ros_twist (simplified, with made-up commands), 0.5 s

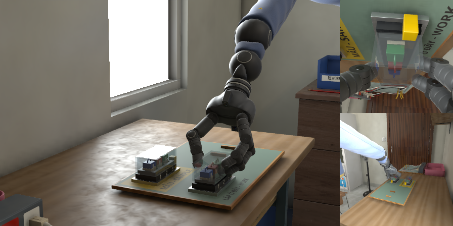R 686 237 68, 11 72 -68, -99 14 0, 45, tips 0 -35 176, 15 33 178, -15 33 178. Camera 448 1283 406, 30 -93 -21, -95 -31 0

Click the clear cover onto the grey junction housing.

twist: {linear: {x: -0.002, y: 0.000, z: -0.014}, angular: {x: 0.00, y: 0.00, z: 0.00}}
gripper: {position: 0.029}
thumb: {thumb_x: 0.000, thumb_y: 0.029, thumb_z: -0.012}
index: {index_x: 0.000, index_y: -0.025, index_z: -0.008}
middle: {middle_x: 0.000, middle_y: -0.026, middle_z: -0.007}
